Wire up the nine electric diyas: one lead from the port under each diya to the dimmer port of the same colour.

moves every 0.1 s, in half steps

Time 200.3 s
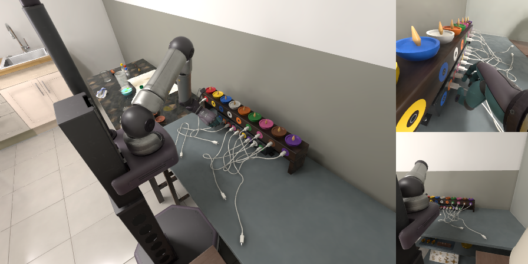C540 R506688486555582516550483415008t518531607i517564609m507544565r490542558l479540552e473573467

R450456453501526504500m500499509r500498507l500499504
R452464446504546507500l499501504
R460472444507562510500m499500504r500500503l500499504
R468484443510574510500r500500502l501499504
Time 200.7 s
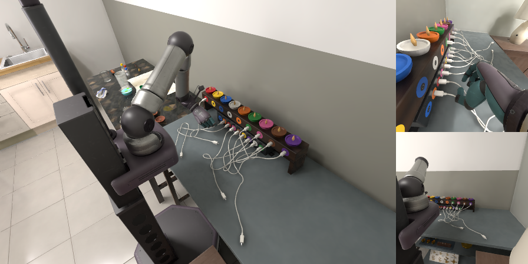C540 R499682477554584504528487405007t518531607i518563608m506543573r490541563l478539557e474567463

R470492443511582512500m500500502r500500502
R472502444512584510500
R475510444514584509500t499500500r500500502
R476520446515582507500
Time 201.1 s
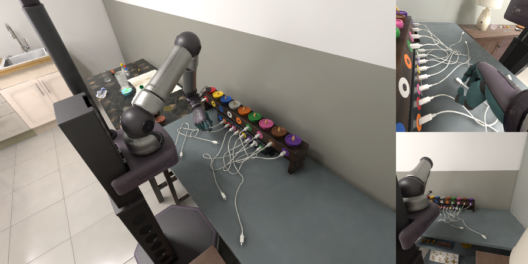C540 R494683468548587486482495402007t518531607i518563608m507543574r490541566l479539559e481567458

R479528446514578506500
R487538452511562503500
R497546462508546503500
R504544472506528500500
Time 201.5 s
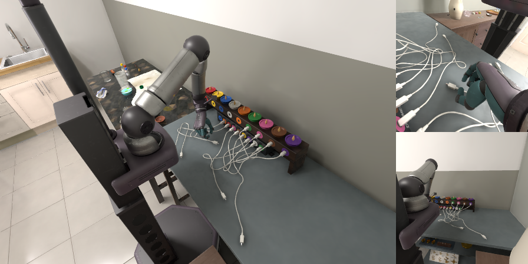C540 R492690460540589477450500413007t517531607i518563608m507543574r490541566l479539559e489570453

R508536482
R506522489
hold
hold
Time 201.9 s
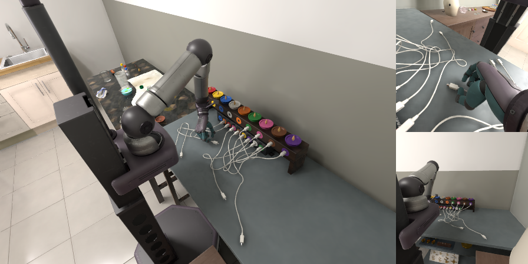C540 R493693458539589476447500415007t517531607i518563608m507543574r490541566l479539559e491573452

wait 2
R503500497
R507502496500498503500
R513506493
R517512492
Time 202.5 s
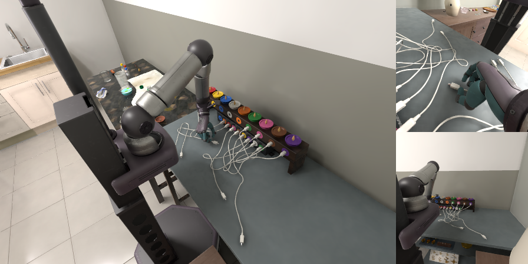C540 R494694458538589476447500415007t517531607i518563608m507543574r490541566l479539559e492574452

R519518491500498500500
R517524489
R513526490
R509524492t500505500i501495500
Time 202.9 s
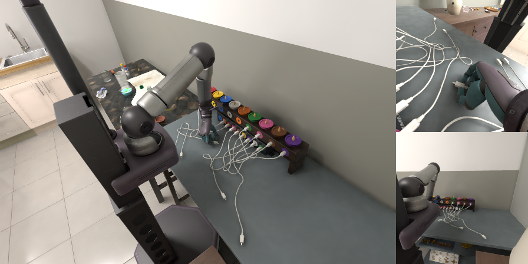C540 R497697457538589476448500415007t517531607i518563608m507543574r490541566l479539559e493576452

R506516494
R504510496i500495500
Rt500498499i500499499
Rt501507495i502491495m500500499r500500498l500500499
